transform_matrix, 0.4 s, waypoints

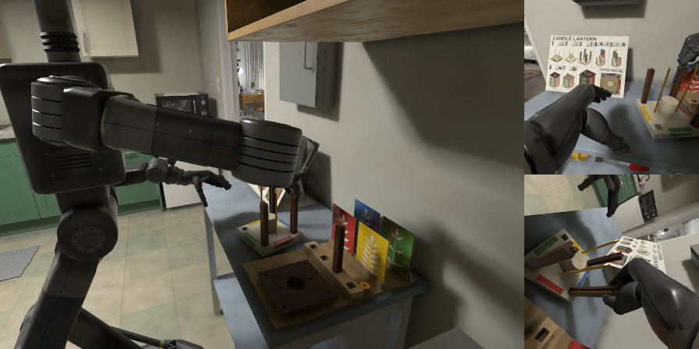R 524 -72 163, 41 9 -91, -15 99 4, 5, tips 15 32 124, 16 58 126, 7 45 63, -10 43 55, -22 42 51. L 339 155 111, 46 -52 -71, -88 -39 -28, 96, tips 15 12 123, 21 -106 124, 4 -106 125, -13 -107 122, -28 -104 102. Base. Camera 94 -794 540, 38 86 -35, 91 -42 -2
right matrix: -0.901 -0.150 0.408 0.524 -0.122 0.988 0.094 -0.072 -0.417 0.035 -0.908 0.163; gripper: 0.005; thumb: 0.015 0.032 0.124; index: 0.016 0.058 0.126; middle: 0.007 0.045 0.063; ring: -0.010 0.043 0.055; little: -0.022 0.042 0.051
left matrix: 0.128 -0.876 0.464 0.339 -0.758 -0.388 -0.524 0.155 0.640 -0.285 -0.714 0.111; gripper: 0.096; thumb: 0.015 0.012 0.123; index: 0.021 -0.106 0.124; middle: 0.004 -0.106 0.125; ring: -0.013 -0.107 0.122; little: -0.028 -0.104 0.102
base: 0.000 0.000 0.000

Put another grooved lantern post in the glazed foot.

right matrix: -0.901 -0.146 0.408 0.523 -0.118 0.989 0.093 -0.072 -0.417 0.035 -0.908 0.157; gripper: 0.007; thumb: 0.016 0.029 0.124; index: 0.016 0.060 0.126; ring: -0.010 0.043 0.056; little: -0.021 0.041 0.051
left matrix: 0.126 -0.874 0.469 0.339 -0.753 -0.392 -0.529 0.155 0.646 -0.286 -0.707 0.111
